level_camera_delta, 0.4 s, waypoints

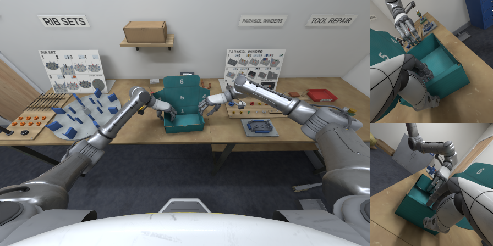R 122 545 503, -36 93 -2, -93 -36 -6, 28, tips 15 28 134, 25 73 136, 7 73 135, -11 73 131. L -108 589 494, 7 100 1, -99 8 -14, 36, tips 15 -27 134, 25 -78 135, 7 -80 135, -12 -77 131. Base. Head 0 52. Camera 623, 0 79 62, 100 0 0

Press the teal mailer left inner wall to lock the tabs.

R500507499499500498500t500500500i500500500m500500502r500500500 L495507500499500511484t501490498i500507499m500506499r500503500 B500500500
